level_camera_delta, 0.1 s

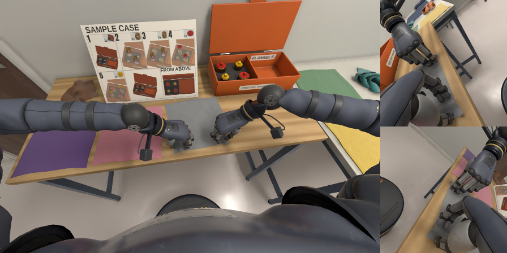R 126 509 261, -3 100 0, -98 -3 -18, 17, tips 14 30 125, 24 62 126, 6 62 125, -10 40 66, -21 39 59. L -35 509 233, 3 100 0, -98 3 -19, 22, tips 14 -25 124, 24 -62 125, 6 -62 125, -10 -40 66, -21 -39 59. Base. Head -8 58. Camera 1375, 0 85 53, 100 0 0

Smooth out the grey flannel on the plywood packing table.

R497502500500500500490t501506500i500494500m500495500r500500500l500500500 L503502501500500500491t501496500i500505500m500505500r500500500l500500500 B500500500
